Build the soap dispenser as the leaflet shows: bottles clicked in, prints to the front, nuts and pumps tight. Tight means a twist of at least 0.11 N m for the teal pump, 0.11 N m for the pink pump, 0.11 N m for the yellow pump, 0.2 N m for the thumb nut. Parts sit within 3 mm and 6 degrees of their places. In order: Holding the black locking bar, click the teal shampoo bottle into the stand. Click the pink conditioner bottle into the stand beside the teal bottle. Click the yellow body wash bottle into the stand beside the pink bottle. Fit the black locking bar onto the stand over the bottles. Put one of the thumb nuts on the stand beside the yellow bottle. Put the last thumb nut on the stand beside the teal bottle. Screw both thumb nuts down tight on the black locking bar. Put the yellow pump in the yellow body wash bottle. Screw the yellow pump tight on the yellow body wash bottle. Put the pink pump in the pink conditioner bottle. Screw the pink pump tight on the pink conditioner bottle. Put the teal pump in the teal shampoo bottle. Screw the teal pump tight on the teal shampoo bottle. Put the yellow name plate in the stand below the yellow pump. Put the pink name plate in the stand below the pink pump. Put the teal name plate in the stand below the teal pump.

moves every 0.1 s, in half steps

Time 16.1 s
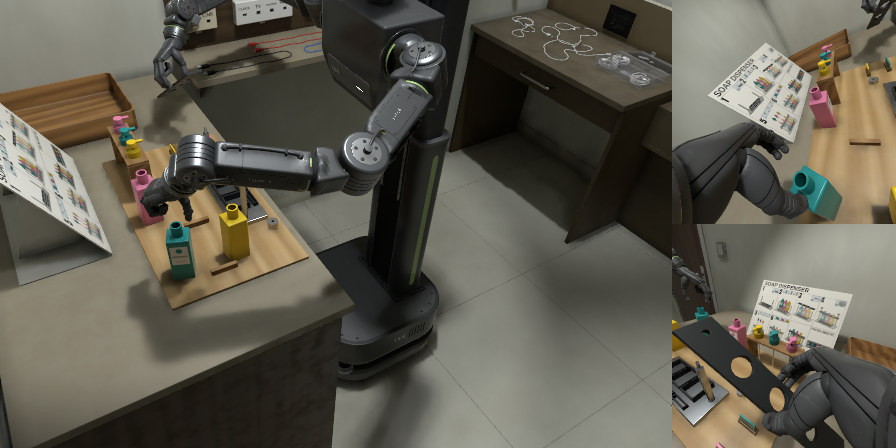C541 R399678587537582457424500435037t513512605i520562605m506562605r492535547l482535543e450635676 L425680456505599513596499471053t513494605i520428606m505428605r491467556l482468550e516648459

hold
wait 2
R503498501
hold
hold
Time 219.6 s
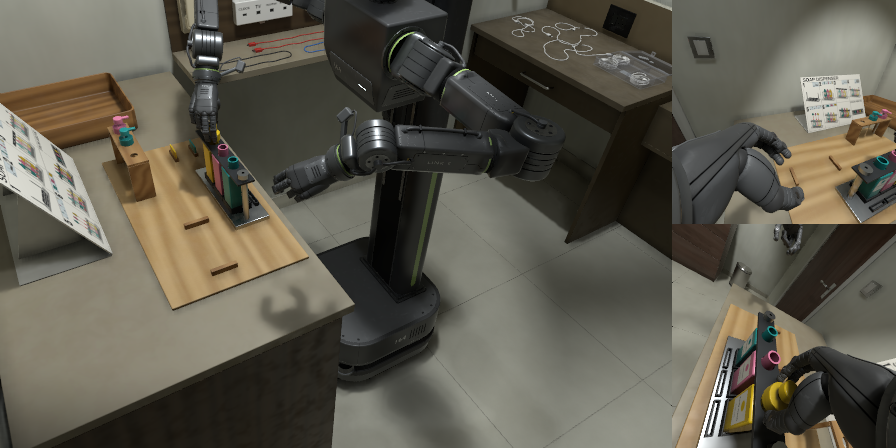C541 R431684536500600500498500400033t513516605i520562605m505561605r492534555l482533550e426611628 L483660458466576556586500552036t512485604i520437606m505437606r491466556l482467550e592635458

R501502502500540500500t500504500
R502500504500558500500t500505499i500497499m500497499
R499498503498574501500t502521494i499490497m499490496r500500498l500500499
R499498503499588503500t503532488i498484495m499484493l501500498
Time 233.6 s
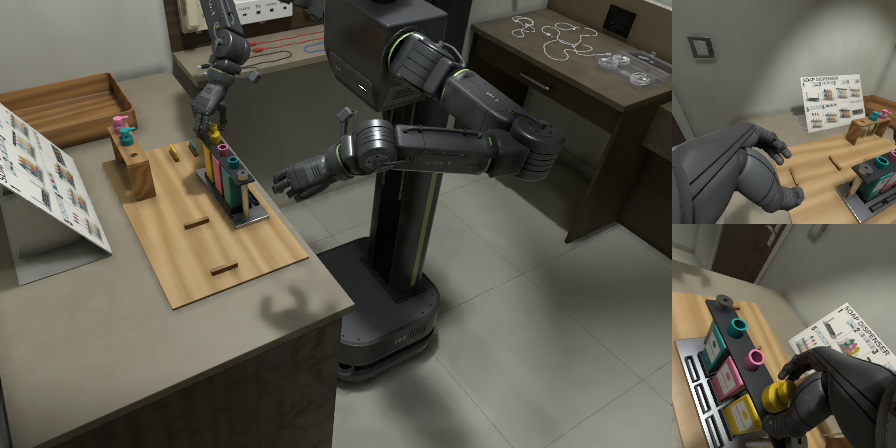C541 R431684537499600501450500413044t512511605i520568605m505567605r492534555l482533550e426608623 L483660459466576556586500552036t512485604i520437606m505437606r491466556l482467550e592635458

R499500503497432499500e498524538
R498498501497442499500e498522525
R498498501497458499500
R498498501498476501500
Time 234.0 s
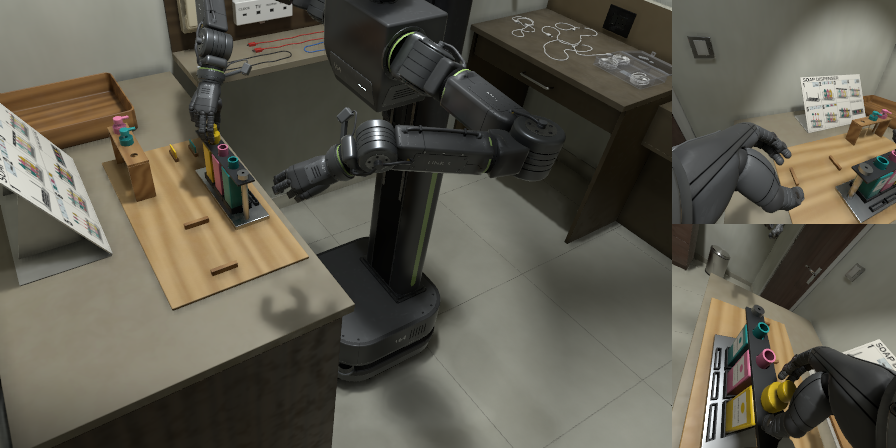C541 R431684537500600500482500402044t512511605i520568605m505567605r492534555l482533550e426611629 L484660458466576556586500552036t512485604i520437606m505437606r491466556l482467550e592635458

hold
hold
R502500504
hold
Rt500503500i500497500m500498500
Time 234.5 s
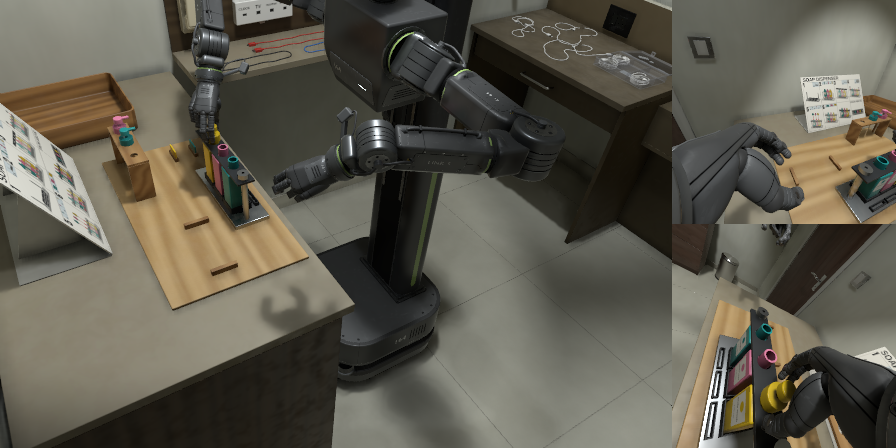C541 R431684537499600499489499401044t512511605i520568605m505567605r492534555l482533550e426612629 L483660458466576556586500552036t512485604i520437606m505437606r491466556l482467550e592635458

R501502502t500505500i500495500m500495500
R502504499502502499500
R502504499500504500500t500505500i500495500m500495500
R502504499500504500500t500504500i500495500m500495500
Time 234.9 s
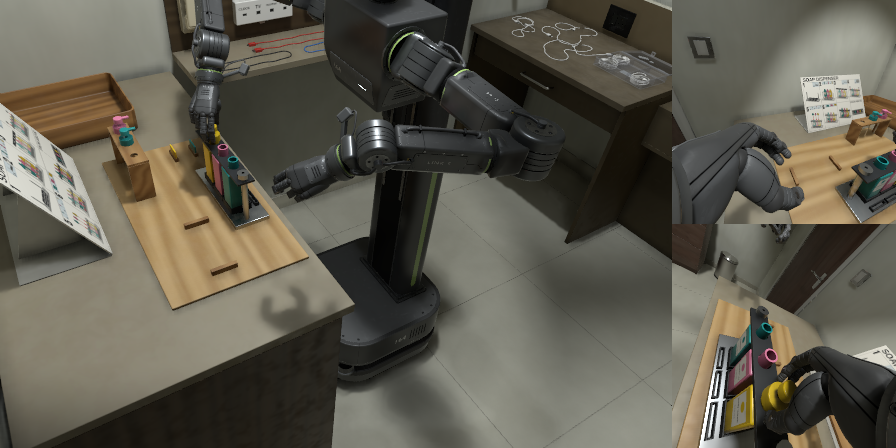C541 R431684536499600500488500401033t512516605i520562605m505562605r492534555l482533550e425612628 L483660458466576556586500552036t512485604i520437606m505437606r491466556l482467550e592635458

R500502500500504500500t500504500i500495500
R501500502500504500500t500504500i500495500m500496500
R501500502500504500500t500499500i500497500m500495500
R501500502500508500500i500501500
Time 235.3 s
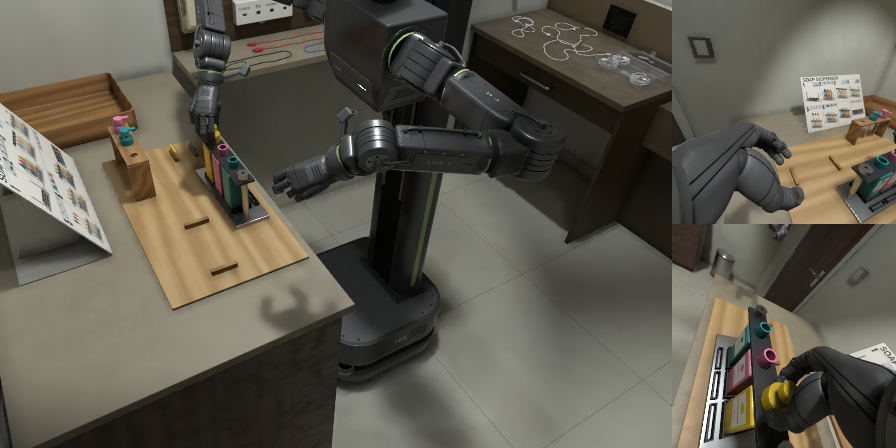C541 R431685536499600500485500401029t512517605i520559606m505558605r492534555l482533550e425612628 L484660458466576556586500552036t512485604i520437606m505437606r491466556l482467550e592635458

R502500504500526500500t501507499i500497499m500498499
R502500504500548500500t502518496i499492498m500495498r500500498l500500498
R500500504500574500500t502520495i499490498m500492497l501500498
R499498503498592501500t502519495i499490498m500491497r500500497e491514462
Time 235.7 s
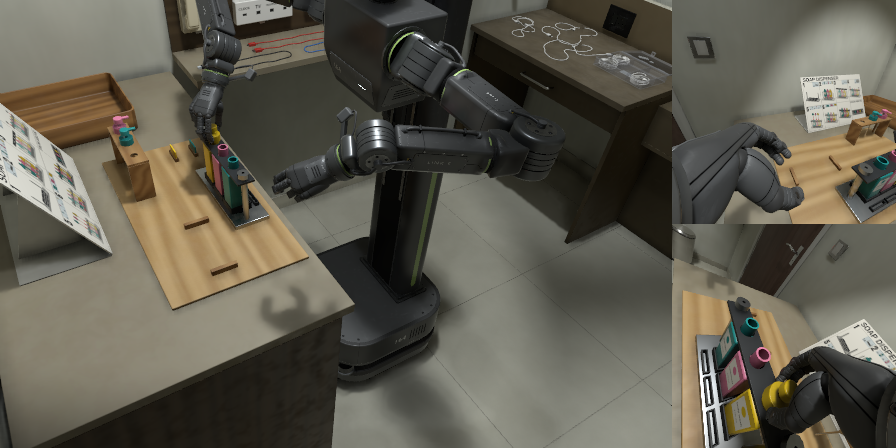C541 R431685536500600501456501410026t512520604i520559605m506558605r492534554l482533548e424614627 L483660459466576556586500552036t512485604i520437606m505437606r491466556l482467550e592635458

R499498503498604501500t502520494i499488497m499489496l501501498
R501498502498610501500t503522493i498487496m499488495r500500498l501500498e497492413
R501498502500608500500t503524492i498487496m499488495r500500498e511454391
R501498502501604502500r500500498l500500498e526424377
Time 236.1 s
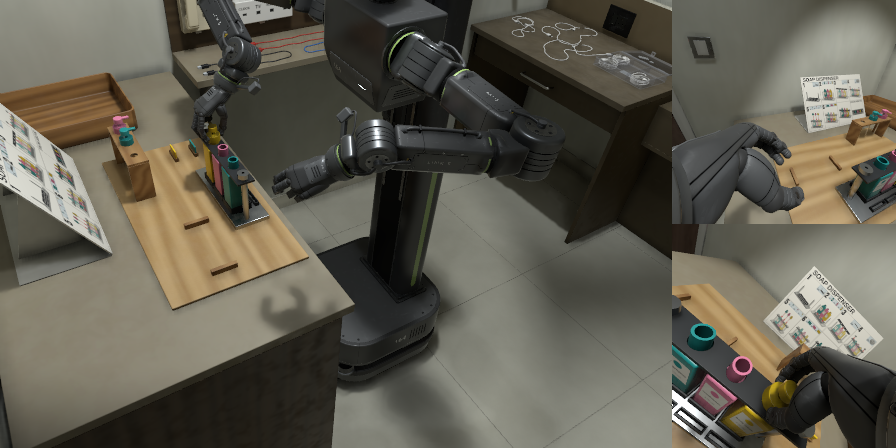C541 R431685536501600500415501447025t512520604i520558605m505557605r492534552l483533547e424613615 L483660458466576556586500552036t512485604i520437606m505437606r491466556l482467550e592635458

R501498502501608502500r500500498l500500498e547406365
R502498504501610502500e566404363
R500496504501602502500r500500498l500500498e571418378
R500496504501588502500e563442404
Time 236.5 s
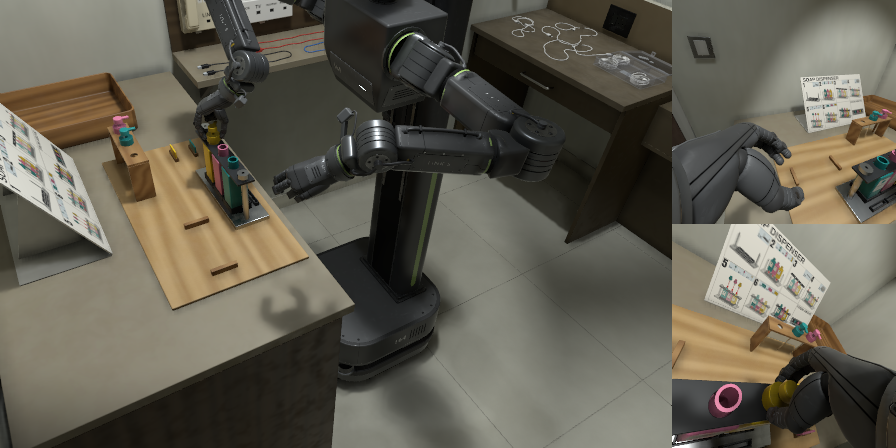C541 R431685536500600500401500514025t512520604i520558605m505557605r492534549l482533544e433598593 L484660458466576556586500552036t512485604i520437606m505437606r491466556l482467550e592635458

R499496503501568502500e549464431
R499496503500550500500t504524492r500501499l500501499
R499496503500540500500t504521494i498489497m500491497e526486466
R500496504500534500500t504518495i498491497m500492497e527486468
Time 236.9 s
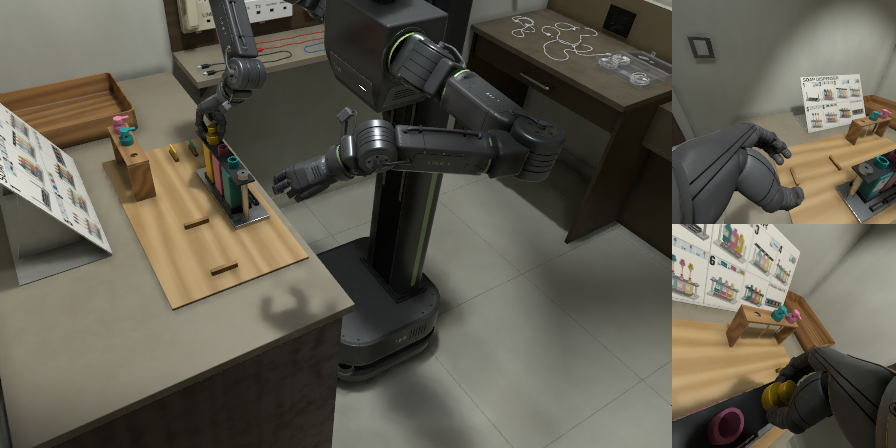C541 R431685536500600500409500541025t512519604i520557605m505557605r492535548l482534543e439593583 L484660458466576556586500552036t512485604i520437606m505437606r491466556l482467550e592635458

R499496503500532500500t504521494i498490497m500491497r499501499l500501500
R499496503500532500500t503524492i499488496m500490496
R499496503500532500500t503517495i499491498m500493497e516498477
R500496504500532500500t504520495i499490498m499491497r500501499e523492474
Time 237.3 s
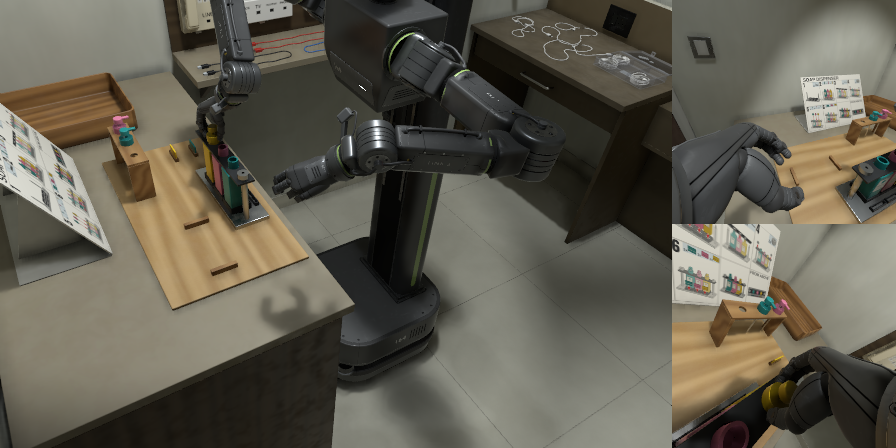C541 R431685536500600501420500560026t511519604i520557605m506557605r491535547l482535543e442592579 L483660458466576556585500552036t512485604i520437606m505437606r491466556l482467550e592635458

R502496504500522500500t505523493i498489497m499490496
Rt506526492m499489496
hold
Ri498488497
hold
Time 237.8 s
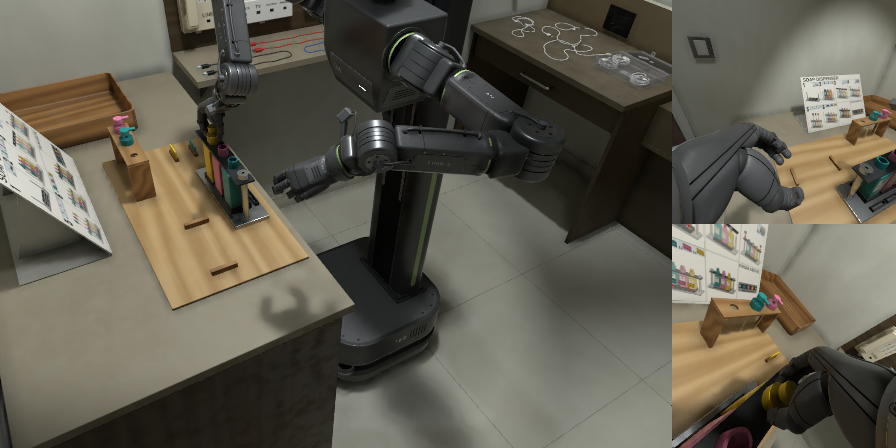C541 R431685536500600501424500565025t511519604i520557605m505557605r492536547l482535543e444591577 L483660458466576556586500552036t512485604i520437606m505437606r491466556l482467550e592635458

hold
Rt503513497i499494498m500494498
R500496504500498500500t500499500i500500499m500499500
Ri500501500m500501500
R499498503500496500500t500499500i500502500m500502500
R501496502t500499499i500502500m500503499
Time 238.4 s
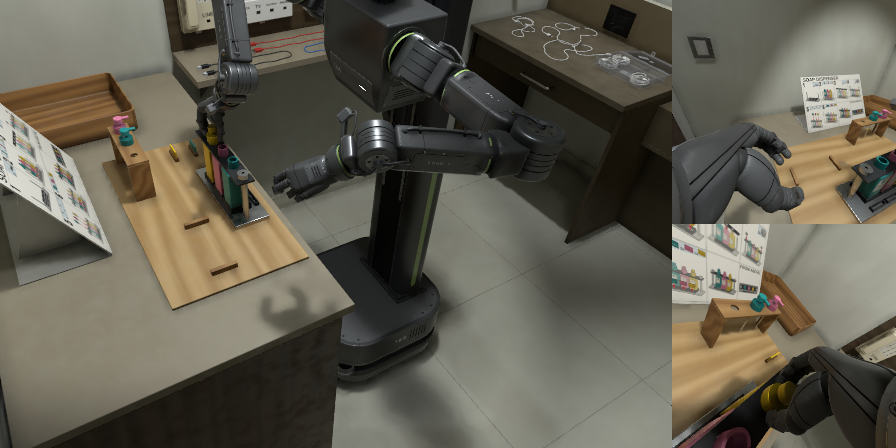C541 R431685537500600501424499565029t510517605i520558605m505558605r492536547l482535543e444591577 L483660458466576556586500552036t512485604i520437606m505437606r491466556l482467550e592635458

R503496501500492500500t500498500i500503500m500503500
R504494500500474500500t501493500i500508500m500508500r500499503l500500501
R504494500498452501500t502494500l500498505
R504496503498424501500t502496500i500506500m500506500r500498506
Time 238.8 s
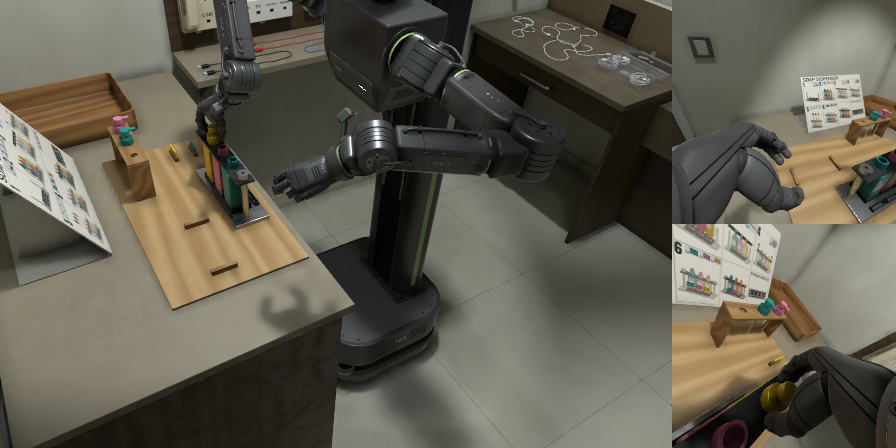C541 R431684536500600501416499554041t511512604i520565605m505565605r492535549l482534544e444590579 L483660458466576556586500552036t512485604i520437606m505437606r491466556l482467550e592635458

R503498505500404500500r500500504l500499502e464498565
R503498505500390500500r500500503l501500501e450510586
R502500504499386498500r500500502l501500501e439522601
R502500504499386498500t500501500l501499502e433542617
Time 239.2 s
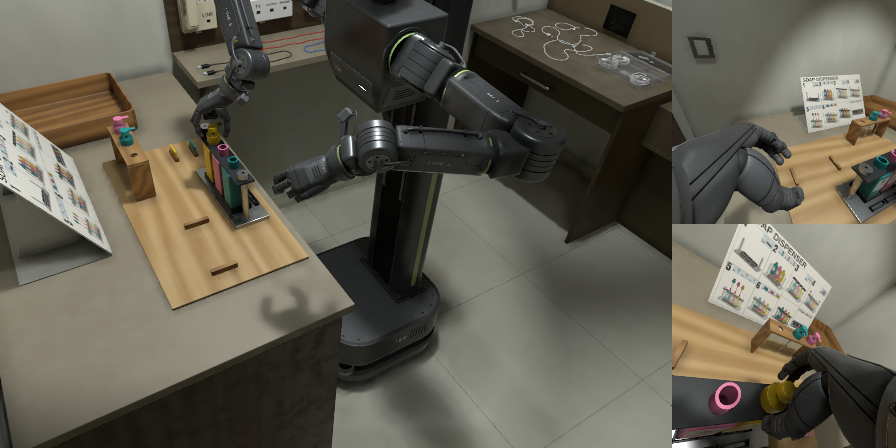C541 R431684536500600501400500495045t512510604i520568605m505568605r492535553l482533548e438590591 L484660458466576556586500552036t512485604i520437606m505437606r491466556l482467550e592635458

R502500504499384498500l500500501e430568634
R500498504498386501500r500500501l500500501e435588645
R498498505498386501500l500500501e452594642
R496498506496394502500e472580619
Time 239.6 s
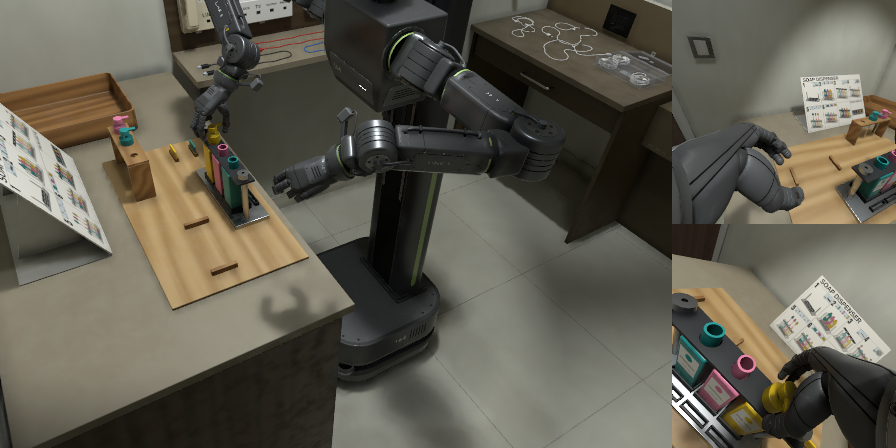C541 R432684536500600501426501433044t512511604i520568605m505568605r492534555l482533549e427602614 L483660458466576556586500552036t512485604i520437606m505437606r491466556l482467550e592635458

R498500505497404499500r500499501l500500501e486560588
R497498504497418499500e495536560
R497500504497432499500e498526538
R498498501497456499500
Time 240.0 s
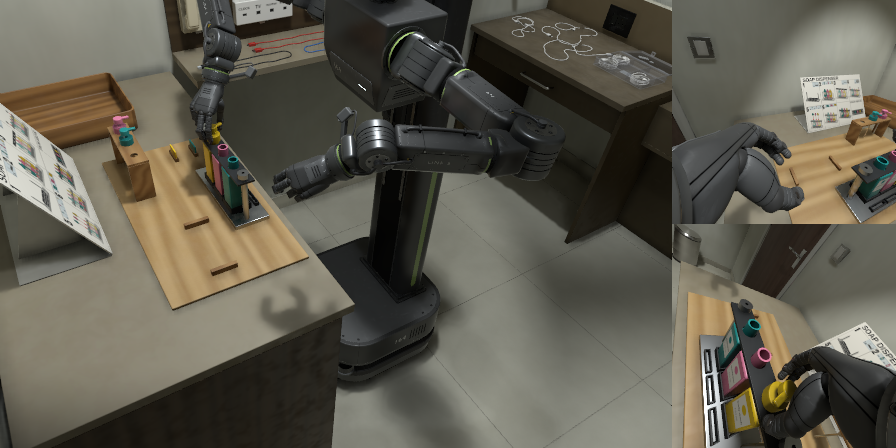C541 R431684537500600500470500405044t512511604i520568605m505568605r492534556l482533550e426610627 L483660458466576556586500552036t512485604i520437606m505437606r491466556l482467550e592635458

hold
hold
hold
hold
R501502502t500503500i500497500m500497500
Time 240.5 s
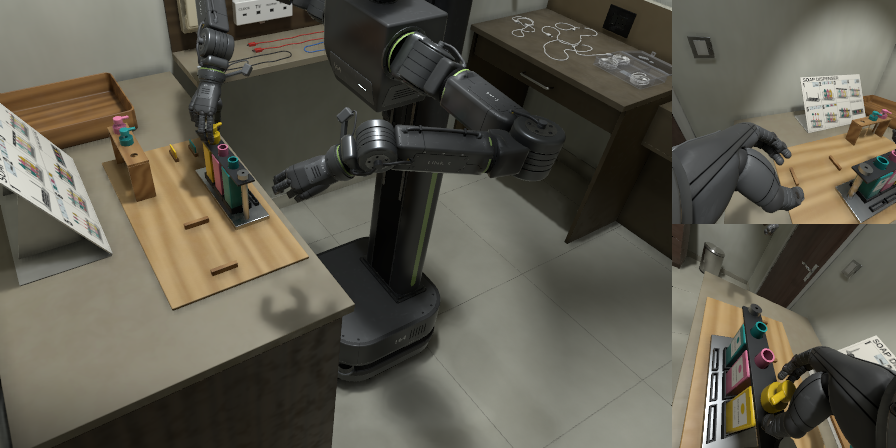C541 R431684537500600500479500402044t512511604i520568605m505568605r492534556l482533550e426611628 L483660458466576556586500552036t512485604i520437606m505437606r491466556l482467550e592635458

R500504500500502500500t500505500i500495500m500495500
R500504500500504500500i500495500
R500504500t500505500i500495500m500495500
R500502500500504500500t500504500i500495500m500495500
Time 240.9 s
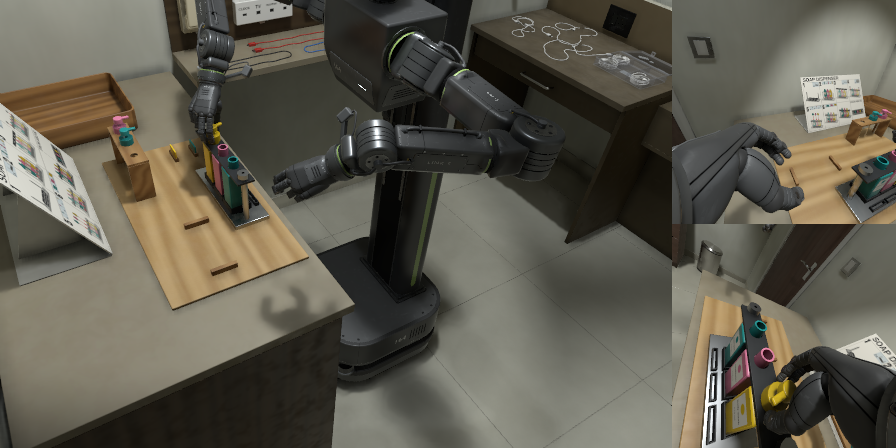C541 R431685536500600500477500403034t513516604i520562605m505563605r492534556l482533550e425611628 L483660458466576556586500552036t512485604i520437606m505437606r491466556l482467550e592635458

R501502502500504500500t500504500i500495500m500495500
R501500502500504500500t500501500i500495500m500495500
R501500502500506500500t500499500i500495500m500495500
R501500502500516500500t501505499i500497499m500498499
